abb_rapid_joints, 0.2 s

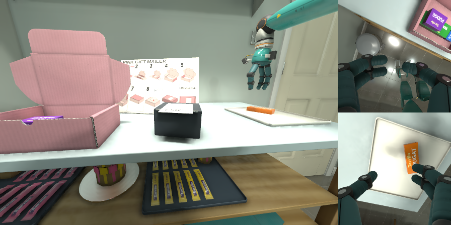R joints 115 108 -89 71 -74 92 -99, 445 -627 927, 0 0 -100, -4 -100 0, 64, tips 0 -41 145, 12 40 146, -12 40 146. L joints 150 97 -103 118 -68 83 -40, 454 277 989, 14 -10 -98, 0 -99 10, 24, tips 0 21 130, 12 -20 131, -12 -20 131. Torso joints 363. Base. Head -28 14. Camera 175 -44 935, 86 -46 -24, -47 -88 0
T_ROB_R: MoveAbsJ [114.7,108.3,-89.1,71.4,-74.4,91.7,-99.2], vmax, fine, tool0;
T_ROB_R: g_MoveTo 64.4;
T_ROB_R: Set_thumb [0.0,-41.5,145.2];
T_ROB_R: Set_index [11.5,39.9,146.5];
T_ROB_R: Set_middle [-11.5,40.1,146.4];
T_ROB_L: MoveAbsJ [150.0,96.9,-102.6,118.5,-67.7,83.2,-39.9], vmax, fine, tool0;
T_ROB_L: g_MoveTo 23.8;
T_ROB_L: Set_thumb [0.0,21.0,129.5];
T_ROB_L: Set_index [11.5,-19.8,130.7];
T_ROB_L: Set_middle [-11.5,-20.1,130.9];
Set_torso [362.8];
Set_base [0.0,0.0,0.0];
Set_head [-28.1,14.0];

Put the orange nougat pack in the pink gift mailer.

T_ROB_R: MoveAbsJ [111.9,104.5,-89.0,56.3,-73.7,92.5,-118.8], vmax, fine, tool0;
T_ROB_R: g_MoveTo 65.6;
T_ROB_R: Set_thumb [0.0,-41.6,145.2];
T_ROB_R: Set_index [11.5,40.2,146.5];
T_ROB_R: Set_middle [-11.5,41.0,146.4];
T_ROB_L: MoveAbsJ [150.0,96.8,-102.6,118.4,-67.7,83.2,-40.0], vmax, fine, tool0;
T_ROB_L: Set_thumb [0.0,20.4,128.9];
T_ROB_L: Set_index [11.5,-20.0,130.8];
T_ROB_L: Set_middle [-11.5,-20.3,131.0];
Set_base [0.0,0.1,0.0];
